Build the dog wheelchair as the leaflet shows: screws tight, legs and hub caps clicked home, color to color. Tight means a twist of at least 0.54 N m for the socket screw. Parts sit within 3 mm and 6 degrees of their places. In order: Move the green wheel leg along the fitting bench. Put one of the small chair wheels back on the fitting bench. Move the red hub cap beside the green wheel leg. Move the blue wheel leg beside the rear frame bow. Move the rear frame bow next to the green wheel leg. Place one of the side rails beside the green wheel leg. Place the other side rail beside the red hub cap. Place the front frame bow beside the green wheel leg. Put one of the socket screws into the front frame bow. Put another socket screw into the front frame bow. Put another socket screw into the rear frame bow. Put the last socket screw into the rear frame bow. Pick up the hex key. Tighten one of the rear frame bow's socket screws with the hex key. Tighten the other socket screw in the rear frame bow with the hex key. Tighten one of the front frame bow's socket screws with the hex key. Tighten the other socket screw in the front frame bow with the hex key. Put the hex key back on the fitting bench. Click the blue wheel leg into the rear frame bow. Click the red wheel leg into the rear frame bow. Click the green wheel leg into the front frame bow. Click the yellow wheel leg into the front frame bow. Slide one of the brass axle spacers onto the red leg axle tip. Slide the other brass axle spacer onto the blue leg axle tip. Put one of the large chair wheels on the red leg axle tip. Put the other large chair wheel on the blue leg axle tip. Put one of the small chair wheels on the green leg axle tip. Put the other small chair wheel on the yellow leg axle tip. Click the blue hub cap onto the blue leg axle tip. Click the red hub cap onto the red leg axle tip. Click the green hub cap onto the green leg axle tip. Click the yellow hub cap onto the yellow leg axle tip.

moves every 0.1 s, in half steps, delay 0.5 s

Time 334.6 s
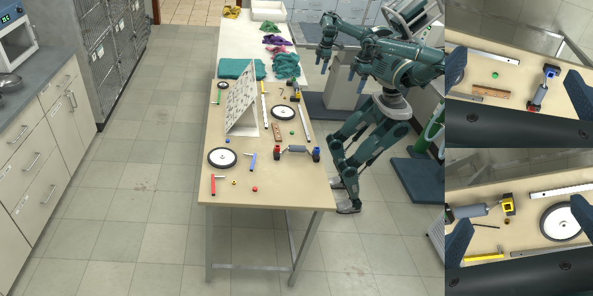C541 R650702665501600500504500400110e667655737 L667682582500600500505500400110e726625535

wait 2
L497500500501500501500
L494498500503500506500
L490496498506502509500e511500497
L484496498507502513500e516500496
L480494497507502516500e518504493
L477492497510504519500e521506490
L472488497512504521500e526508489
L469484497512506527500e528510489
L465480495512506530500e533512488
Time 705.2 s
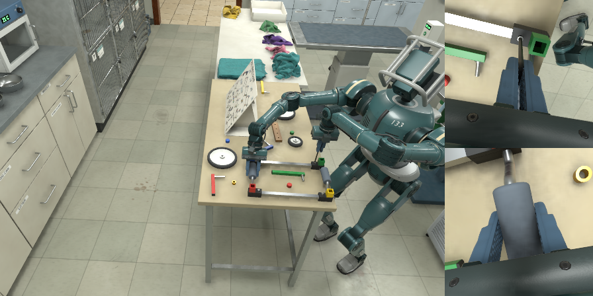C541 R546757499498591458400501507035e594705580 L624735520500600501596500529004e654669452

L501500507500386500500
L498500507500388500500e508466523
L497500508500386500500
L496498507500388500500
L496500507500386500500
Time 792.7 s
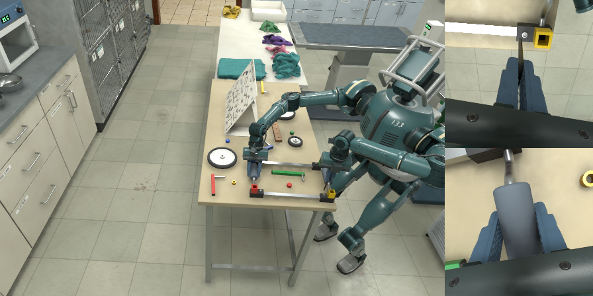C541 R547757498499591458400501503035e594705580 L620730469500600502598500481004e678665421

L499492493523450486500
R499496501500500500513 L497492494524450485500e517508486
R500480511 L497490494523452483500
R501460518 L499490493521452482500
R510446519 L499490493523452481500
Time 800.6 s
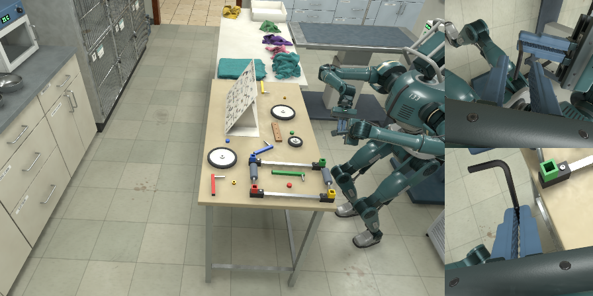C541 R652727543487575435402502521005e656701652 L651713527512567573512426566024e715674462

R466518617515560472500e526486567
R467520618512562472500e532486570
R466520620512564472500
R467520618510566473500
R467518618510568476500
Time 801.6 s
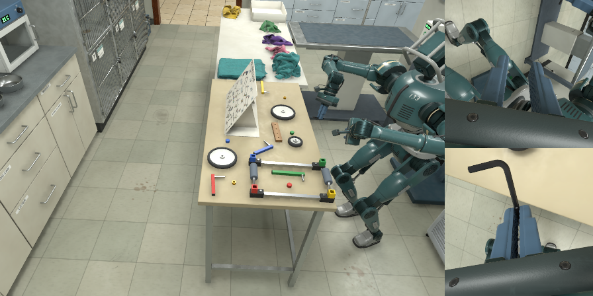C541 R637736596476593471472522593005e669698681 L650713526512567573512426566024e715674462

R472516614503568486500e536490532
R470516613500568486500e534492529
R472518611500568486500 Le500500500
R472516611500568489500
R472516611500570489500
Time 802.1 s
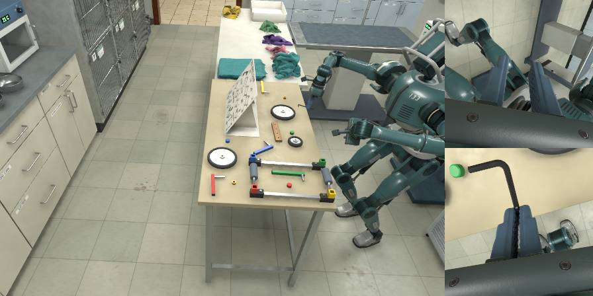C541 R629740624480597487531519593005e680697694 L650713526512567573512426566024e715674462

R472516609499570490500
R470516610499570490500
R472516611499568490500
R473514610497568491500
R473514604497566491500
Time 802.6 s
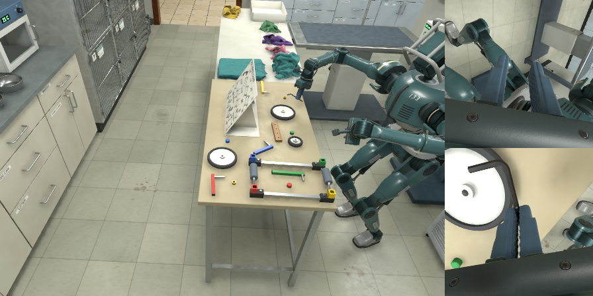C541 R622745655488599498583511555005e688695700 L651712526512567573512426566024e715674462

R475514597497562491500
R478512580499552493500
R484508558500538497500
R488504534501522499500
R494502514500510500500
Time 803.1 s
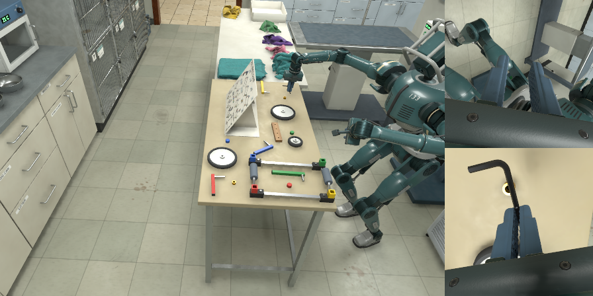C541 R614749684497600501600503493005e689696700 L651712526512567573512426566024e715674462

R499500501500502500500
hold
hold
hold
hold
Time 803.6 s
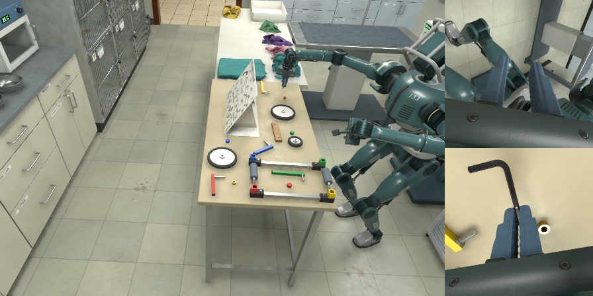C541 R610751698501600500593499462005e684697697 L650713526512567573512426566024e715674462

R499498499
hold
R499500499
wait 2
R497518500
R496536499501498501500
R496546499
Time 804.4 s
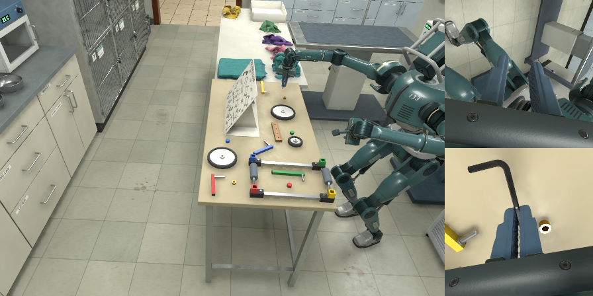C541 R610751698501600500593499463005e684697697 L650713526512567573512426566024e715674462

R497546500501500501500
R499536501501500501500
R499524501
R500518500
R499516499499500501515
R499510499
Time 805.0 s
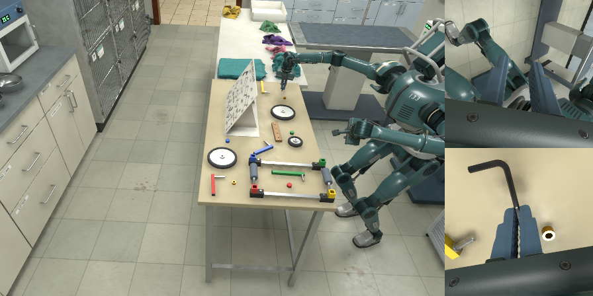C541 R609758698500600501593500464005e684699696 L650713526512567573512426566024e715674462

hold
hold
hold
hold
R501486499 L494506497497510508500
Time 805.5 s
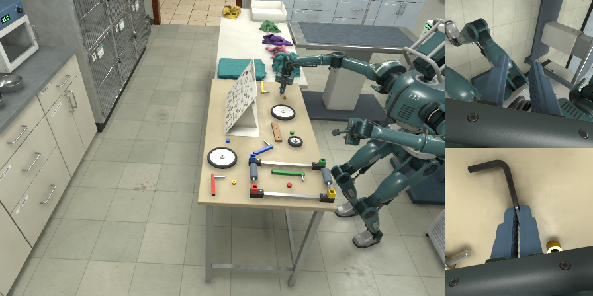C541 R609764698499600501593501464010e684701696 L650713526512567573512426566024e715674462

R503470497 L487514493494520520500
R501452499 L480522488488532531500
R501442501 L476526484484540538504
R501430501 L473530484482546542500
R500424500 L471532481482550542505e476498521
R500424500 L469534480482554542500e474498522
